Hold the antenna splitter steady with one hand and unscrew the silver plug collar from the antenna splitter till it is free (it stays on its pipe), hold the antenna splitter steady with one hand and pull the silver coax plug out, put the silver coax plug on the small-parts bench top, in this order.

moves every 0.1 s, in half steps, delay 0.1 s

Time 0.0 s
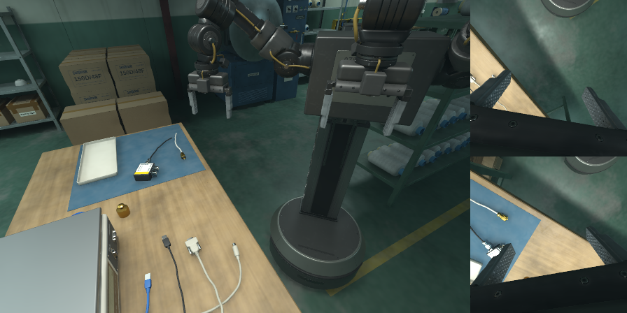C535 R483578415500600500594500467110e480489475 L565560353500600500594500467110e629481378

hold
R488506499500498500500
R466518495500494500486
R441532490500490500500 L500500500
R419544486498488499500
R405550485498486499500
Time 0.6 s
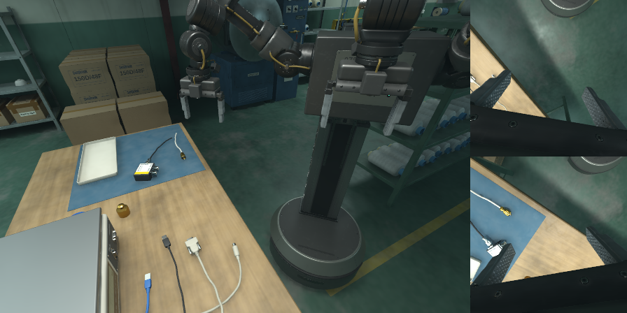C535 R473584414501600500596499473109e476493473 L566560353500600500594500467110e629481378

R396554484498484501500
R392556485499482504500
R392556485497482503500
R393556483498482501500
R393556483498484501500
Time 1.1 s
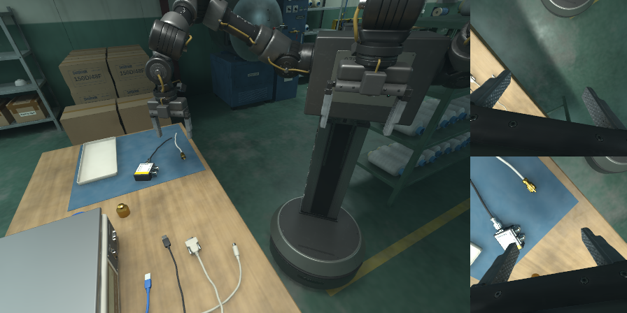C535 R446598410501600498599499488096e470503464 L565560353500600500594500467110e629481378

R398552485499484502500
R409546486499486504500
R426536488497488503500
R442530491498490501500
R462518494
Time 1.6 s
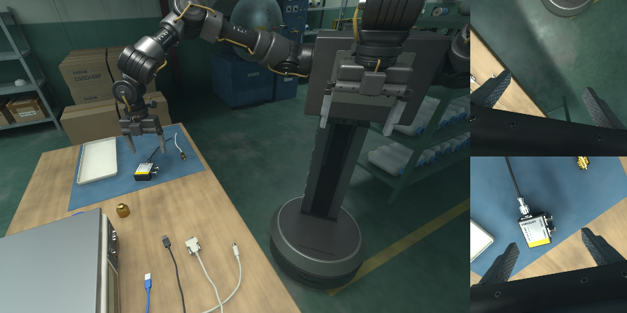C535 R424609407501600498600499500096e467513450 L565560353500600500594500467110e629481378

R483508495499498502500
hold
hold
hold
hold
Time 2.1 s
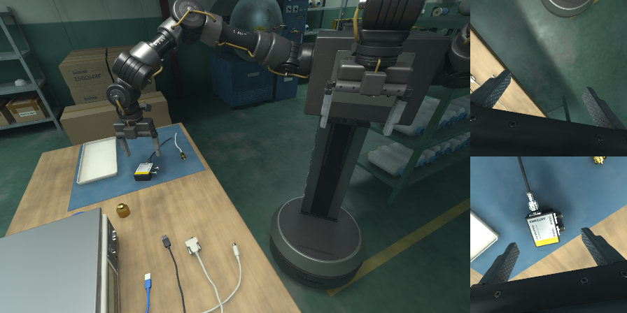C535 R422610407500600497600500501096e467515449 L566560353500600500594500467110e629481378

R501502498
R497512487
R494524476500498500500
R490538462
R489550456
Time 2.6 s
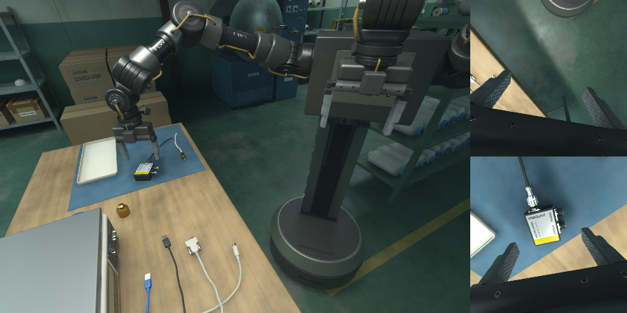C535 R420615402500600497600500502096e467519443 L566560353500600500594500467110e629481378

R491556464
R495556480
R498546493
R501536498
R500526500
